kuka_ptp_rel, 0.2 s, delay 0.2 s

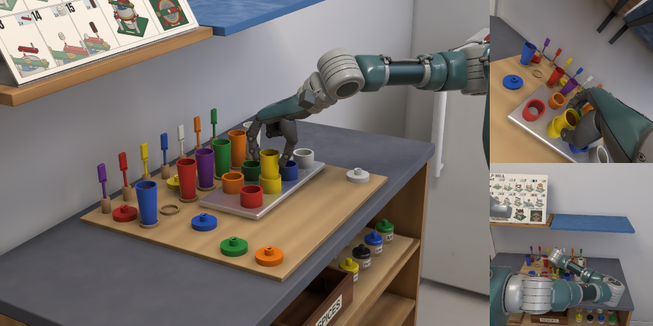R joints 49 55 -58 118 31 -69 57, 559 -163 96, 16 2 -99, 99 5 16, 37, tips 15 21 124, 24 72 125, 6 74 125, -10 43 56, -22 42 51. Torso joints 691. Base. Camera -54 961 613, 47 -79 -38, -86 -50 -2

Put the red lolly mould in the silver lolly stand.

GRIP(50.0)
SET_index({index_x -1.0, index_y 0.8, index_z 0.1})
SET_ring({ring_x 0.1, ring_y -0.9, ring_z 3.0})
SET_little({little_x 0.3, little_y -1.3, little_z 4.7})
